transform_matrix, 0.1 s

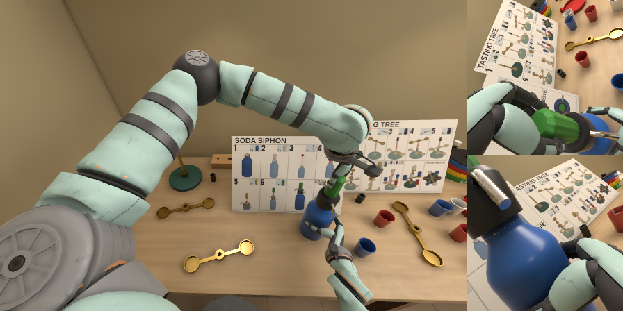R 498 13 90, 44 87 -23, 89 -45 -1, 76, tips 14 -4 104, 19 85 104, 5 85 106. L 501 14 264, -19 5 -98, -94 28 19, 25, tips 13 -19 104, 18 -59 105, 3 -55 105. Base. Head 34 38. Camera 95 49 647, 61 44 -66, 56 -83 -4
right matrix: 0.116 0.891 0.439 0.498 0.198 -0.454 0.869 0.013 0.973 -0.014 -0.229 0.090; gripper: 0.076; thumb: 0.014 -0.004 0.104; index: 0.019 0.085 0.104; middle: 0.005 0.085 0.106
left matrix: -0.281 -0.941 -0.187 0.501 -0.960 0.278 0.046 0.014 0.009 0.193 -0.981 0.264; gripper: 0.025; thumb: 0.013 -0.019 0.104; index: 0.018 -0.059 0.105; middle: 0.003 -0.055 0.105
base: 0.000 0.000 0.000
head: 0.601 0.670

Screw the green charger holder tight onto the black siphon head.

right matrix: 0.121 0.891 0.438 0.499 0.201 -0.454 0.868 0.014 0.972 -0.018 -0.234 0.087; gripper: 0.061; thumb: 0.015 0.046 0.096; index: 0.018 0.058 0.105; middle: 0.004 0.060 0.103
left matrix: -0.687 -0.710 -0.155 0.501 -0.727 0.676 0.122 0.013 0.018 0.196 -0.980 0.263; gripper: 0.011; thumb: 0.015 -0.044 0.096; index: 0.017 -0.040 0.099; middle: 0.004 -0.046 0.102
